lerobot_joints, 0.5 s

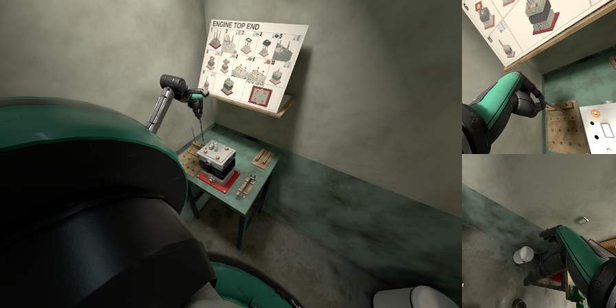R joints 25 69 24 112 74 -107 13, 378 -439 533, 0 0 -100, 100 0 0, 96, tips 15 -12 123, 21 106 124, 4 106 125, -13 107 122, -28 104 102. L joints 3 42 33 98 33 -79 6, 425 598 298, 7 5 -100, -88 -48 -8, 0, tips 15 -37 124, 17 -53 126, 7 -45 62, -10 -43 56, -22 -42 51. Torso joints 444. Base. Head 43 45. Camera 60 56 680, 52 48 -71, 68 -73 0
{"right_j1.pos": 24.8, "right_j2.pos": 68.9, "right_j3.pos": 23.6, "right_j4.pos": 111.9, "right_j5.pos": 74.1, "right_j6.pos": -106.8, "right_j7.pos": 13.0, "right_grip.pos": 100, "right_thumb_x.pos": 15.0, "right_thumb_y.pos": -12.1, "right_thumb_z.pos": 123.1, "right_index_x.pos": 21.1, "right_index_y.pos": 105.6, "right_index_z.pos": 124.2, "right_middle_x.pos": 4.0, "right_middle_y.pos": 106.3, "right_middle_z.pos": 125.3, "right_ring_x.pos": -12.5, "right_ring_y.pos": 106.7, "right_ring_z.pos": 121.6, "right_little_x.pos": -28.1, "right_little_y.pos": 104.4, "right_little_z.pos": 102.2, "left_j1.pos": 2.6, "left_j2.pos": 42.0, "left_j3.pos": 33.5, "left_j4.pos": 98.0, "left_j5.pos": 32.9, "left_j6.pos": -78.7, "left_j7.pos": 6.2, "left_grip.pos": 0, "left_thumb_x.pos": 15.4, "left_thumb_y.pos": -37.0, "left_thumb_z.pos": 123.8, "left_index_x.pos": 16.9, "left_index_y.pos": -52.6, "left_index_z.pos": 125.9, "left_middle_x.pos": 6.5, "left_middle_y.pos": -45.1, "left_middle_z.pos": 62.3, "left_ring_x.pos": -10.5, "left_ring_y.pos": -43.1, "left_ring_z.pos": 55.7, "left_little_x.pos": -22.1, "left_little_y.pos": -41.7, "left_little_z.pos": 50.9, "t1.pos": 443.9, "forward.pos": 0.0, "left.pos": 0.0, "turn_left.pos": 0.0, "pan.pos": 43.0, "tilt.pos": 44.9}

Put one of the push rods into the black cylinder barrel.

{"right_j1.pos": 24.8, "right_j2.pos": 68.9, "right_j3.pos": 23.6, "right_j4.pos": 111.9, "right_j5.pos": 74.1, "right_j6.pos": -106.8, "right_j7.pos": 13.0, "right_grip.pos": 100, "right_thumb_x.pos": 14.9, "right_thumb_y.pos": -12.0, "right_thumb_z.pos": 123.1, "right_index_x.pos": 21.1, "right_index_y.pos": 105.6, "right_index_z.pos": 124.3, "right_middle_x.pos": 3.9, "right_middle_y.pos": 106.3, "right_middle_z.pos": 125.3, "right_ring_x.pos": -12.6, "right_ring_y.pos": 106.7, "right_ring_z.pos": 121.6, "right_little_x.pos": -28.2, "right_little_y.pos": 104.3, "right_little_z.pos": 102.2, "left_j1.pos": -0.5, "left_j2.pos": 41.8, "left_j3.pos": 39.5, "left_j4.pos": 112.5, "left_j5.pos": 46.3, "left_j6.pos": -89.0, "left_j7.pos": -1.5, "left_grip.pos": 0, "left_thumb_x.pos": 17.7, "left_thumb_y.pos": -47.9, "left_thumb_z.pos": 120.1, "left_index_x.pos": 18.8, "left_index_y.pos": -40.5, "left_index_z.pos": 121.1, "left_middle_x.pos": 6.6, "left_middle_y.pos": -44.4, "left_middle_z.pos": 63.1, "left_ring_x.pos": -10.7, "left_ring_y.pos": -43.5, "left_ring_z.pos": 55.4, "left_little_x.pos": -21.4, "left_little_y.pos": -40.8, "left_little_z.pos": 51.6, "t1.pos": 443.9, "forward.pos": 0.0, "left.pos": -0.1, "turn_left.pos": 0.0, "pan.pos": 43.0, "tilt.pos": 44.9}
